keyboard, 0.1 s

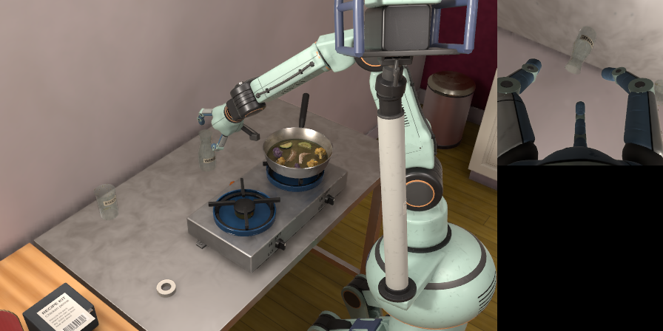R -107 951 1379, -39 75 54, -81 1 -59, 91, tips 0 -71 147, 39 23 147, -39 23 147. Base. Camera 1137, -1 62 79, 100 1 0

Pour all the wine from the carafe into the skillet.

> d1 r4 s1
